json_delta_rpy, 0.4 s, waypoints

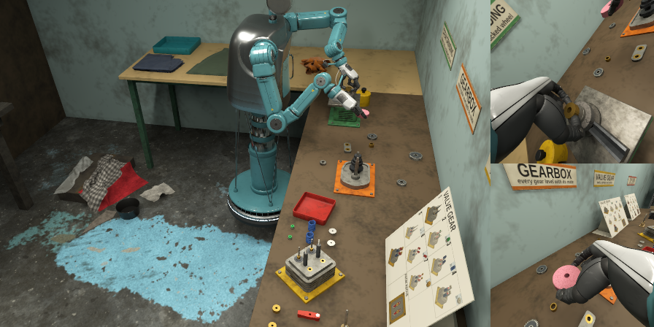R 517 -302 195, 63 31 -71, 43 -90 -1, 34, tips 15 13 125, 14 79 125, 6 45 62. L 452 -3 154, 0 -1 -100, -94 34 0, 13, tips 17 -27 106, 17 -66 108, 6 -44 63. Base. Camera 458 -1972 1086, -23 78 -58, 97 24 -5

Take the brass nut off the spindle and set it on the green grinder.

{"right": {"position": {"x": -0.2, "y": -0.2, "z": 0.0}, "grip": 0.20, "thumb": {"thumb_x": 1.8, "thumb_y": 18.9, "thumb_z": -2.9}, "index": {"index_x": 2.1, "index_y": -19.6, "index_z": -3.9}, "middle": {"middle_x": 0.0, "middle_y": -0.5, "middle_z": 0.4}}, "left": {"position": {"x": -0.2, "y": 0.0, "z": 1.1}, "rotation": {"roll": 0.0, "pitch": -0.2, "yaw": 54.6}, "grip": 0.00, "thumb": {"thumb_x": 1.2, "thumb_y": -7.1, "thumb_z": -2.5}, "index": {"index_x": 1.1, "index_y": 8.6, "index_z": -3.4}, "middle": {"middle_x": 0.0, "middle_y": 0.0, "middle_z": -0.1}}}
